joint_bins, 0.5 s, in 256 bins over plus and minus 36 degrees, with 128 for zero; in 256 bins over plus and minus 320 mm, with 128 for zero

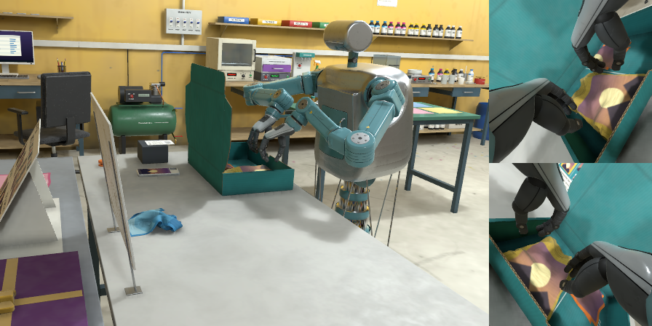R joints 83 27 -87 126 37 -88 80, 441 -26 111, 5 2 -100, 96 28 5, 17, tips 15 33 124, 21 65 125, 4 65 125. L joints 61 38 -63 132 33 -91 59, 444 98 110, 5 -2 -100, -95 30 -5, 21, tips 15 -29 125, 21 -65 126, 4 -65 126. Torso joints 279. Base. Camera 1164 1676 568, -35 -90 -27, -94 35 5

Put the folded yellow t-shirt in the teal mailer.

141 139 146 132 158 124 115 56 128 127 128 128 128 128 128 128 128 147 136 142 129 161 120 122 55 128 128 128 128 128 128 128 128 128 127 128 128 128
